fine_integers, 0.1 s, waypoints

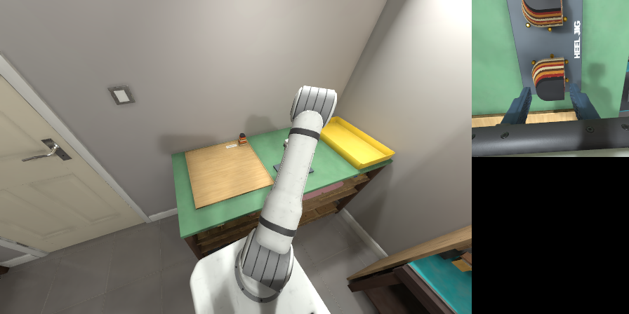R 449 -438 910, 0 0 -100, -100 8 0, 54. Base. Head -25 45. Camera -3 116 1578, 64 -30 -71, -42 -91 0
44911,-43762,91001,-21294,23066,-46,5429,0,0,0,-4339,7851

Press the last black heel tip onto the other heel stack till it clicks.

44921,-43755,90994,-21318,23089,81,5923,71,-3,0,-4485,7867
